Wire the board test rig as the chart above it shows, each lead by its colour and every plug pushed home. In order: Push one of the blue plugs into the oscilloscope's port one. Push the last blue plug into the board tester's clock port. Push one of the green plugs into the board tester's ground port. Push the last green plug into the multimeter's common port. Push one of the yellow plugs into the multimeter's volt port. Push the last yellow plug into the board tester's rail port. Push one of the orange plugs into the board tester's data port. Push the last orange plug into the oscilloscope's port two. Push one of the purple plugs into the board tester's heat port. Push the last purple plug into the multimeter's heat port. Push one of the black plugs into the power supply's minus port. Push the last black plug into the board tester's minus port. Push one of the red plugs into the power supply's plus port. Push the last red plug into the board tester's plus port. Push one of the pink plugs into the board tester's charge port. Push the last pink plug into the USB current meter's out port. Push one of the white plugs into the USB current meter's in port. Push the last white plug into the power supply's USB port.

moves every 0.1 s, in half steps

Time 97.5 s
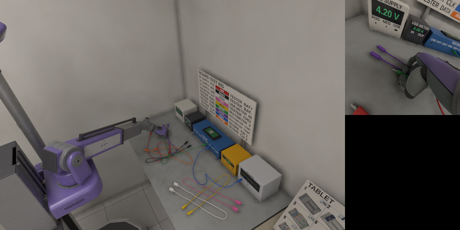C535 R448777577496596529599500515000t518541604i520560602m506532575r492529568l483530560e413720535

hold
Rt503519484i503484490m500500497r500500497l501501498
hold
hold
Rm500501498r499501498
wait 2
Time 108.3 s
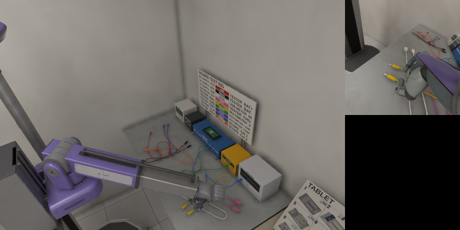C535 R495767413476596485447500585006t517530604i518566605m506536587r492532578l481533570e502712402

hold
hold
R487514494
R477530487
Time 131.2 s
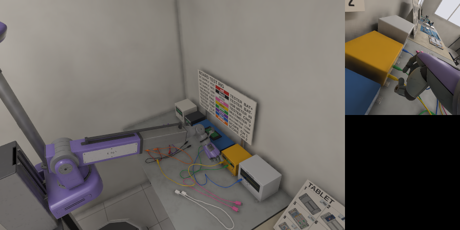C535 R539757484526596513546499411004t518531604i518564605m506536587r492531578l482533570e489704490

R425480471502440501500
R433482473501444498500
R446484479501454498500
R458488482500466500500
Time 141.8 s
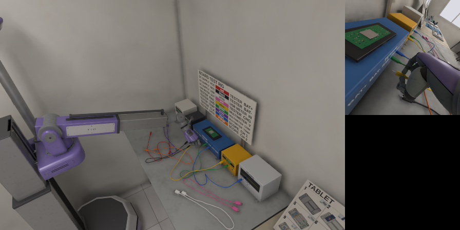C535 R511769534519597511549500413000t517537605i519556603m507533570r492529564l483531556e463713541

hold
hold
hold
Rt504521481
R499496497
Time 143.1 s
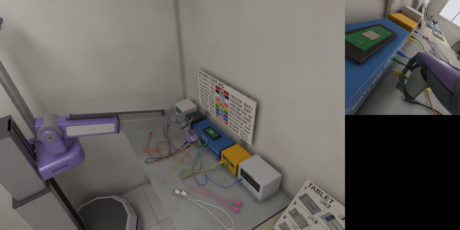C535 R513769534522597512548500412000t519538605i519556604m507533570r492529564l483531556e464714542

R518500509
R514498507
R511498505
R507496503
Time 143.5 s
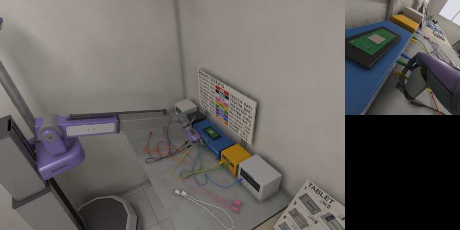C535 R517769536523597512547500412000t518538605i519556604m507533570r492529564l483531556e467714543

R505498503
hold
hold
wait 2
R503498499500502500500
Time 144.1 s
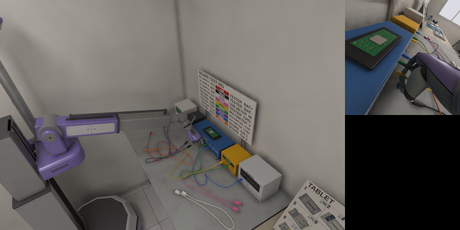C535 R517769537523596512547500412000t518538605i519557604m507533570r492529564l483531556e467714544

R505498503500504500500
R509498504500506500500
R513498506500508500500
R513498504500508500500
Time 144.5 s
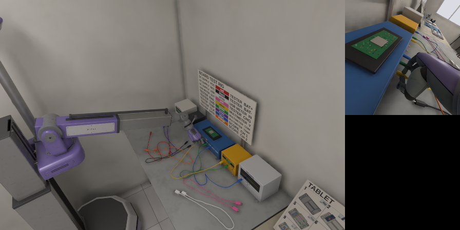C535 R519769537524596511543500410000t517538605i519557604m507533570r492529564l483531556e469714545

R513498506500506500500
R513500506500506500500
R511500505
hold
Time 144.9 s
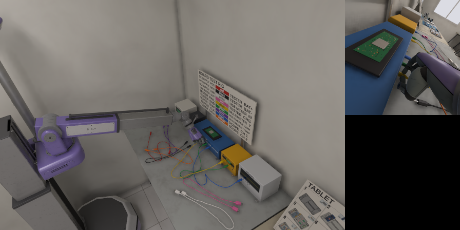C535 R520769538524596510540500408000t516538604i519557604m507533570r492529564l483531556e471714547

R506500501
hold
Rt505521480i504483489
hold
R500500500
hold
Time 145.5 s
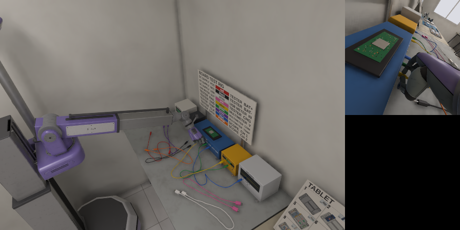C535 R520769538524596511540500409000t516538605i519557604m507533570r492529564l483531556e471714547

hold
hold
R498498499
hold
hold
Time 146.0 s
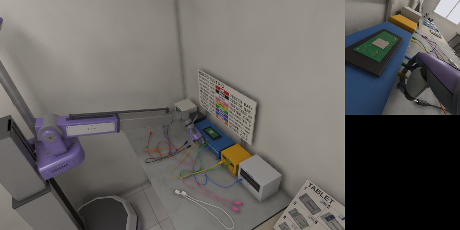C535 R520769538524596511540500409000t517538605i519557604m507533570r492529564l483531556e471714547

hold
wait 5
Rt502513490i502490495r500500499
Rt500501499i500499499r500500499
Rt500499500i500501500r499500500
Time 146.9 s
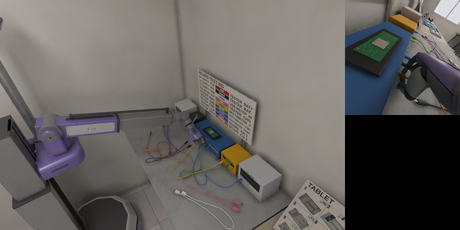C535 R520769538524596510540500409000t517538605i519558605m507533570r493529564l483531556e471714547

Rr499500500
Rt500499500r500500499
Rt500499500i500500499r500500499
Rt500495499i499503500
Rt500493499i499506500m500501507r500500504l500499505
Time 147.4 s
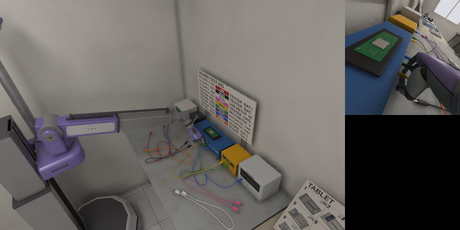C535 R520769538524596510540500409000t517534604i518561605m507533570r492528564l483531556e471714547

Rt501495500i499506501m500502507r499502509l499500508
Rt501499500i500503500m499502511l500500508
Ri500499500m499502506r499501504l500502508
R503498499m499502505r500501503
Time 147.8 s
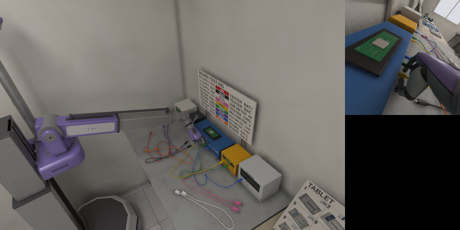C535 R520769538524596510540500409004t518531604i518565605m506535581r492530573l482531565e471714547

R504500500i500499500m500501503r500501503l500501505
Rm500501503r500501503
Rr500501502
Rm500501502r500500501l500501502
Rm500501502
R498494499m500500502
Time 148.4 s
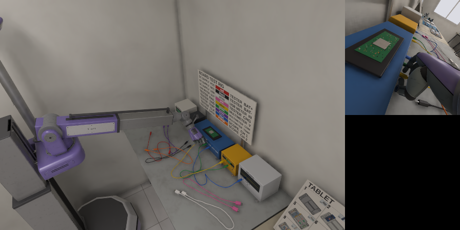C535 R520769538524596510540500409004t518531604i518564605m506536585r492531578l482532570e472714547

R496476498
R488454497m500500501
R466442501500494500500m500500501
R441442512500486500500
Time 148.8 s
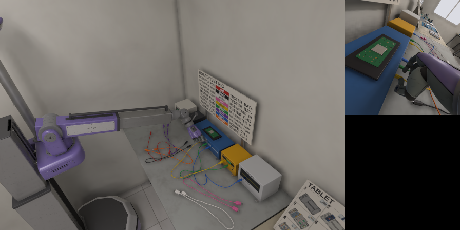C535 R518762538524596511541500409004t518531604i518564605m506536586r492531578l482532570e469708547

R410458526500476500500
R387474537500468500500
R373486543500462500500
R370488544500462500500
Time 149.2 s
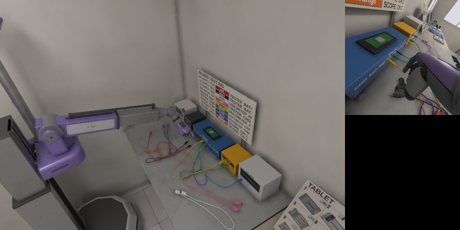C535 R498756545522596515558499419004t518531604i518564605m506536587r492531578l482532570e446703546

R371488543502462501500
R374488542502462501500
R381488541502464501500
R392490537502468501500
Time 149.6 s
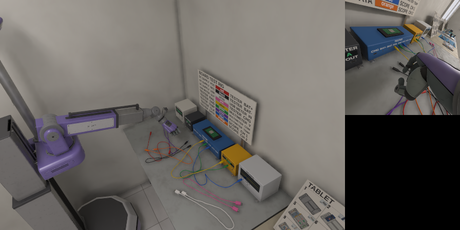C535 R473754553518596520577499436004t518531604i518564605m506536587r492531578l482532570e420700545

R412492531501474503500
R432494523499480502500
R461496512500488500500
R482498505502494501500
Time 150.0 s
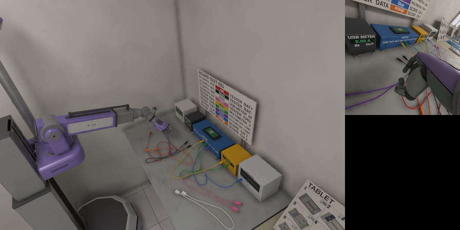C535 R459753558515597522585499447004t518531604i518564605m506536587r492531578l482532570e407699545

hold
R501498498
hold
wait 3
R501500498
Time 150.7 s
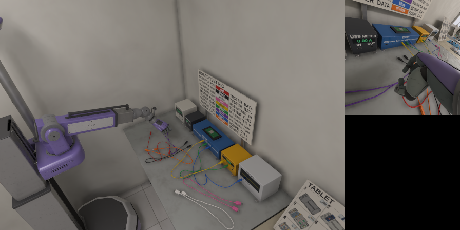C535 R459753559514596523585500448004t518531604i518564605m506536587r492531578l482532570e407698544

hold
hold
hold
B500498500
B501491500
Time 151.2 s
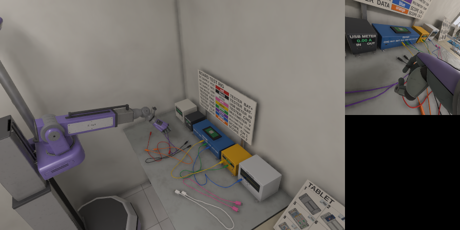C535 R459753558514596523585500448004t518531604i518564605m506536587r492531578l482532570e407699544

B501481500
B502470500
B502460500
B503451500
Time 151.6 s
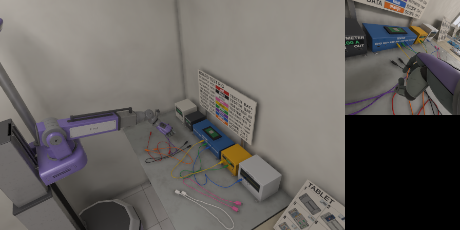C535 R467754547514596523585500448004t518531604i518564605m506536587r492531578l482532570e414699535

B503443501
B503437501
B503433500
B504431500
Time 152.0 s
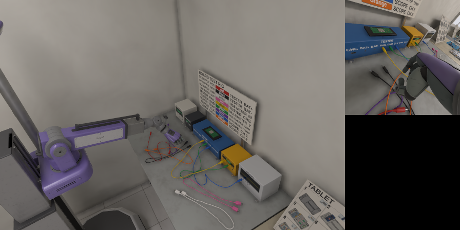C535 R482753525514596523585500448004t518531604i518564605m506536587r492531578l482532570e428699514

B504431500
B504432500
B503435500
B503438501
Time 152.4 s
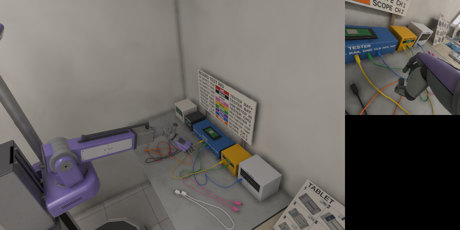C535 R498754502514596523586500448004t518531604i518564605m506536587r492531578l482532570e444699491

B503446501
B503454500
B502463500
B501474500
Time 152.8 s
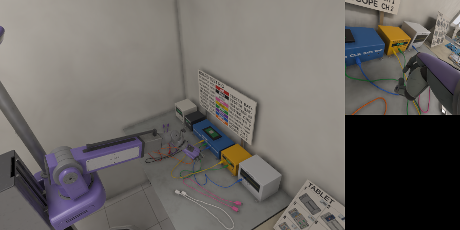C535 R509754487513596523586500448004t518531604i518564605m506536587r492531578l482532570e456699474

B501485500
hold
hold
hold
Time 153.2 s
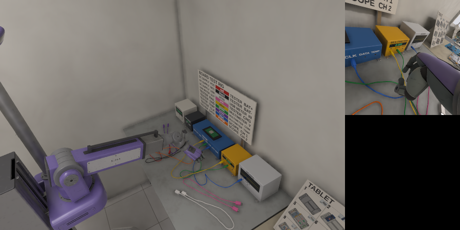C535 R510753486514596523586500448004t518531604i518564605m506536587r492531578l482532570e458699471

hold
hold
R480500508500488500500
R459500520500476500500
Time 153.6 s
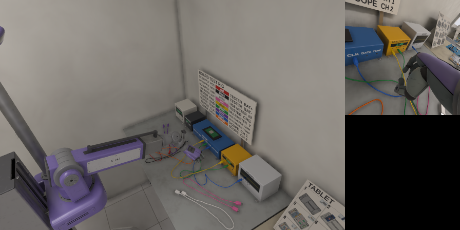C535 R508754487512596523588500452004t518531604i518564605m506536587r492531578l482532570e457699471

R435502533500464500500
R423502541503456499500
R405504550502446501500
R395504556502440501500
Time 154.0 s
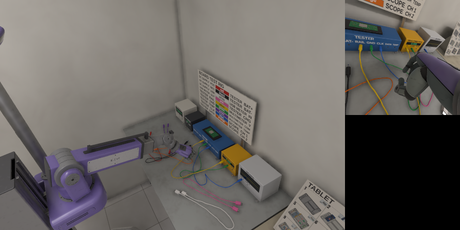C535 R492755496505596526598500481004t518531604i518564605m506536587r492531578l482532570e445699469

R392504564502434501500
R392506568504432502500
R396506574504432502500
R400504579504432502500
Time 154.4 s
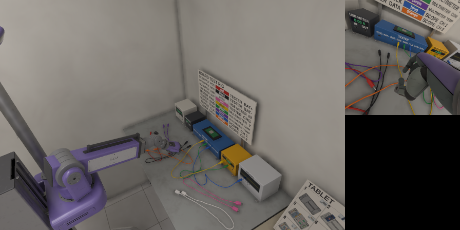C535 R471756510493596526597500525004t518531604i518564605m506536587r492531578l482532570e433699469

R400504579504432502500
R395504576504432502500
R390504567503434504500
R387504559503436504500
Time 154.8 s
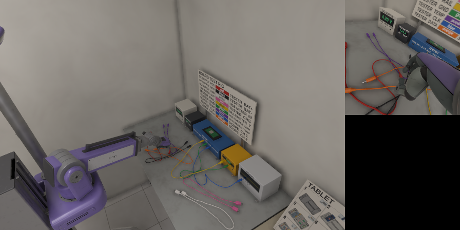C535 R450757524482596521577500564004t518531604i518564605m506536587r492531578l482532570e426700474

R385504551503436504500
R385508547503438504500
R400518537503448504500
R426532525501462503500
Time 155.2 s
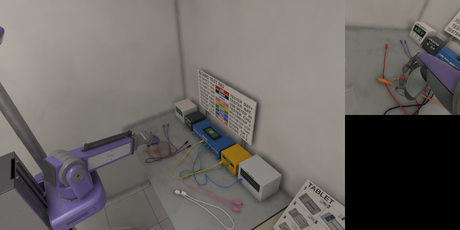C535 R429760532475596514548500588004t518531604i518564605m506536587r492531578l482532570e419702479

R457542511501478503500
R480544504
R496528498
R501512498
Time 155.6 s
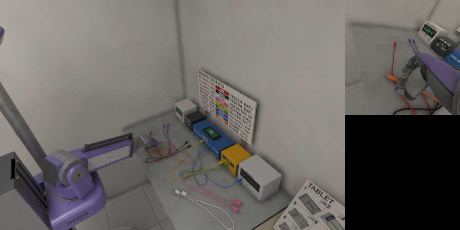C535 R426767533474596512542500591004t518531604i518564605m506536587r492531578l482532570e418709481

hold
hold
hold
R488512501498502495500t500499500i500501500
R478526505494504488500
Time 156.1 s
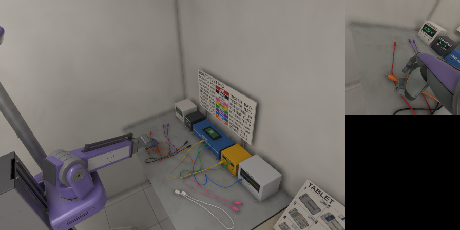C535 R425768533474596512543500590004t518531604i518564605m506536587r492531578l482532570e417709481

R475534506495504487500
R482532505495502491500t500499500
R491528500
R496522498
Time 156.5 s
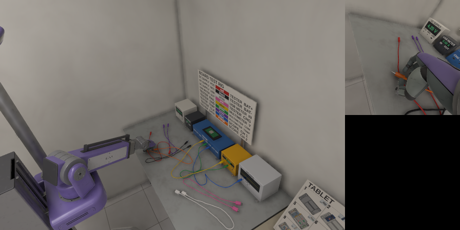C535 R422774534481598509544500590005t518530604i518565605m506536587r492531578l482532570e411714484

R499512497
R501504498501500498500
hold
hold
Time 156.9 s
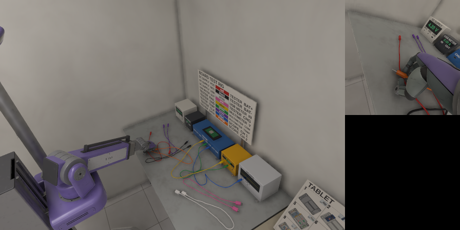C535 R422776534481598509544500590006t518530604i518565605m506536587r492531578l482532570e411715484

hold
Rt499504500i500497499
R500496500t500505500i501495499
hold
Rt500503500i500496499
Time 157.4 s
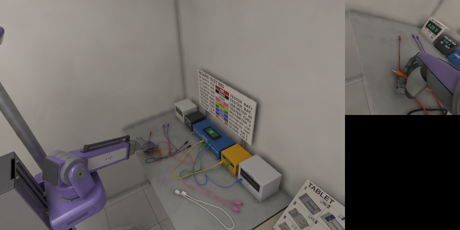C535 R422776534481598509544500590000t518534604i519561604m506536587r492531578l482532570e411715484

Ri500496499
Rt500502500i500496499
Rt501501498
Rt501510493i502490494m500499496r500499496l501500498
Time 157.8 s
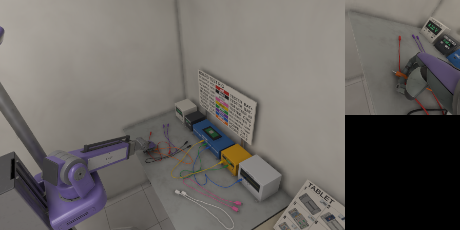C535 R421776534481598509544500590000t518535604i519558604m506536587r492531578l482532570e411715484

Rt502517488i503484488m500498496l501499496
Rt502519488i504484487m500498496r500499496l502499496
Rt502520487i504483487m500498496r500499496l502499496
Rt502522486i503484489m500498496r500499496l502500496
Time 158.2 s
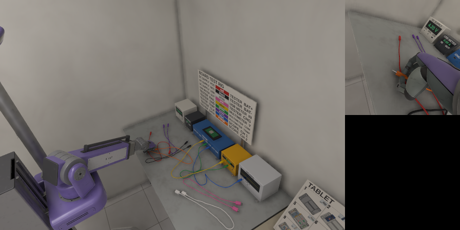C535 R421776534481598509544500590000t518536604i520556602m506534581r492530573l483531565e411715484

Rt503521485m500499496r500499496l501499496
Ri504483488m500499496r500499496l501499496
Rm500499496r500499496l500500497
Rm500499496r500499496
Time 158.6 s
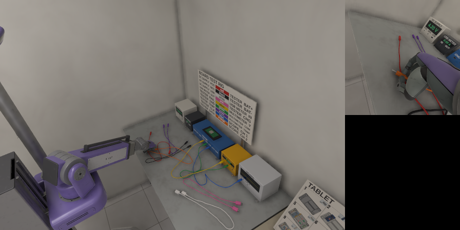C535 R421776534481598509544500590000t518537604i519556603m507532576r492529569l484530560e411715484

Rm500499496r500499496l500500498
Rm500499496r500500496l500500498
hold
Rm500500497r500500497l500501499
hold
R501496498
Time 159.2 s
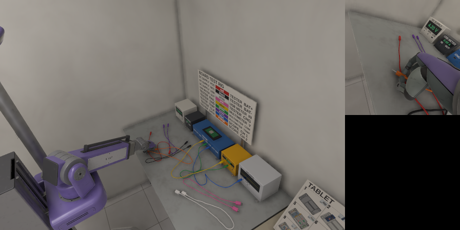C535 R421776534481598509544500590000t518537604i519556603m507532571r492528565l483531557e411715484

R501476498t502521484m500501499r500501498
R502450501
R506420505500504500500
R516400512502510501500
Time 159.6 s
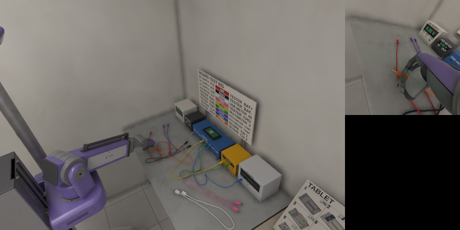C535 R422768535482598509545500589000t518537605i519556603m507532570r492529564l483531556e411708484

R536386522503526504500
R556376531503542504500
R572368535507558503500
R578364531513568502500
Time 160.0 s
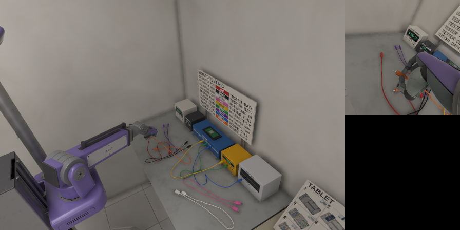C535 R432744540482597516566500575000t518537605i519556603m507533570r492529564l483531556e413690488

R578362526518572500500
R577360524521574497500
R573356524524574496500
R567356519526570497500
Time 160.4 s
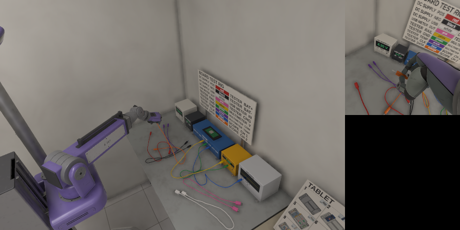C535 R447717546495594534593493536000t518537605i519556603m507533570r492529564l483531556e413671493

R546348502526566497500
R522344482524560496500
R507340468525556494500
R503340461527554495500
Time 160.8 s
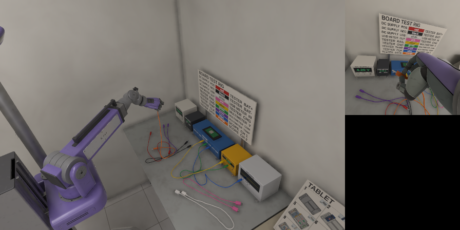C535 R454687544513587548599488494000t518537605i519556603m507533570r492529564l483531556e409651496

R502340463528552498500
R503340466527550500500t503521482i504483488
R500340476527546500500
R500338482527542500500
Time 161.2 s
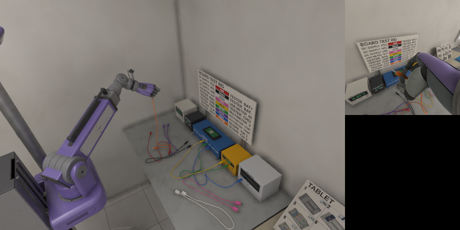C535 R455656538531577555591492460000t518537604i519556603m507533570r492529564l483531556e404629497

R497338492528534498500
R497338496529530499500
R498336499529530499500
R498338499529528500500
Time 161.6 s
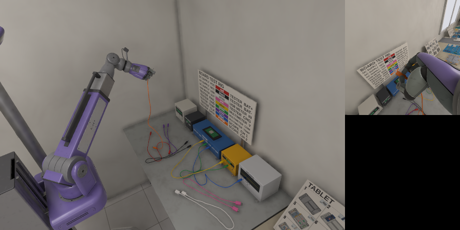C535 R454624537544566561580501440000t518538605i519556603m507533570r492529564l483531556e401605501

R500346500529526500500
R501358498528524502500
R501376498523520502500
R498396499520516501500
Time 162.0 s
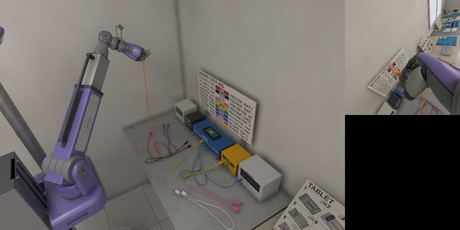C535 R454596537553556563569514429000t518538605i519556603m507533570r492529564l483531556e400582505

R498420499515512501500
R501442498513510500500
R501468498
R501486498
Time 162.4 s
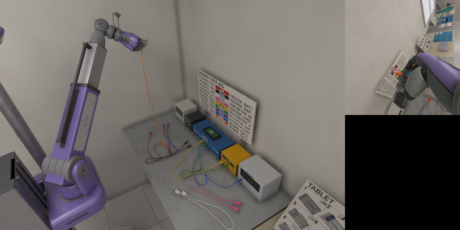C535 R454584538558551564564521426000t519538605i519556603m507533570r492529564l483531556e400572507

hold
hold
hold
hold
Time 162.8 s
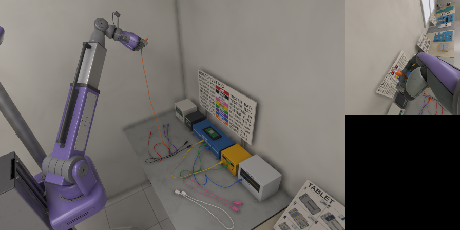C535 R454583538558550564564521426000t519538605i519556603m507533570r492529564l483531556e400571507

hold
R501500494
hold
hold
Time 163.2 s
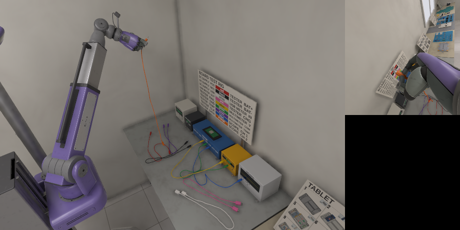C535 R454583537558550564564521426000t519538605i519556603m507533570r492529564l483531556e400572507

hold
R501498498
hold
hold
